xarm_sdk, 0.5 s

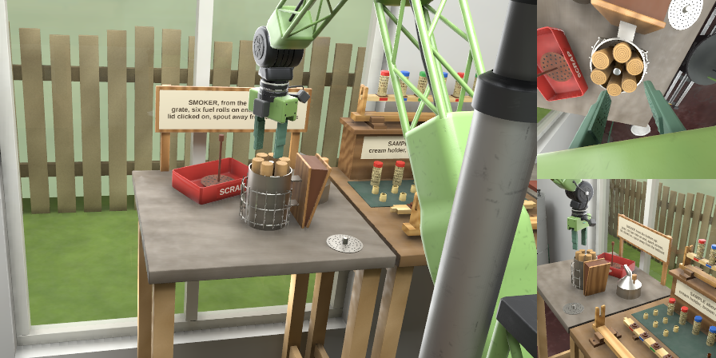R 834 119 191, 0 0 -100, -87 -50 0, 55. Base. Camera -446 497 681, 88 -27 -39, -25 -96 9
arm.set_servo_cartesian([833.6, 119.2, 190.6, -179.7, 0.0, -60.0])
arm.set_gripper_position(446)
base.move(0.0, 0.0, 0.0)

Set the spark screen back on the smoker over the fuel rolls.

arm.set_servo_cartesian([776.0, 27.9, 198.2, -180.0, -0.1, -67.5])
arm.set_gripper_position(244)
